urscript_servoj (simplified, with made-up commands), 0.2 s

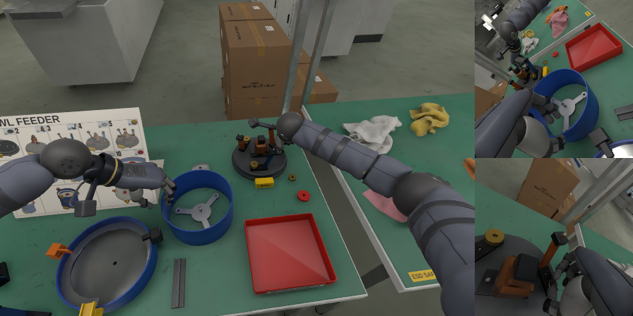R joints 56 33 -65 80 27 -74 68, 663 -223 873, 0 0 -100, 93 -38 0, 4, tips 18 32 107, 18 59 108, 6 43 68, -10 40 60, -21 40 54. L joints 57 60 -66 119 87 -58 -21, 436 157 955, 0 0 -100, -30 96 0, 26, tips 15 -26 124, 24 -67 125, 6 -67 125, -10 -40 66, -21 -39 60. Torso joints 728. Base. Head -6 48. Camera 129 -9 1438, 67 -7 -74, -11 -99 0
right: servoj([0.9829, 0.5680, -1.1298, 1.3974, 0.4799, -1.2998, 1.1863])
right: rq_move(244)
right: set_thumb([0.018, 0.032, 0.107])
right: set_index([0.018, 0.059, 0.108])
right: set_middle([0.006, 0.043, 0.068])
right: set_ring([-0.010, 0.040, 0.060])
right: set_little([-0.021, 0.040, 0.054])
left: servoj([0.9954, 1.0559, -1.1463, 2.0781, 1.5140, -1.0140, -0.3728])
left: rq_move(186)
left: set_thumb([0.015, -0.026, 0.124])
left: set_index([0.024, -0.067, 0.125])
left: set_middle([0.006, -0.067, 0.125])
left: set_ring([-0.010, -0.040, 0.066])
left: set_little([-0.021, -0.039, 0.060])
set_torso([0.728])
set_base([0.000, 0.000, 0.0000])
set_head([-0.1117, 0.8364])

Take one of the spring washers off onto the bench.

right: servoj([0.9940, 0.5719, -1.1222, 1.4102, 0.4894, -1.3184, 1.1793])
right: rq_move(255)
right: set_thumb([0.018, 0.035, 0.104])
right: set_index([0.018, 0.055, 0.106])
right: set_middle([0.006, 0.043, 0.065])
right: set_ring([-0.010, 0.041, 0.058])
right: set_little([-0.021, 0.041, 0.052])
left: rq_move(187)
left: set_middle([0.005, -0.067, 0.125])
left: set_little([-0.021, -0.039, 0.059])
set_base([0.000, 0.000, 0.0001])
set_head([-0.1129, 0.8377])
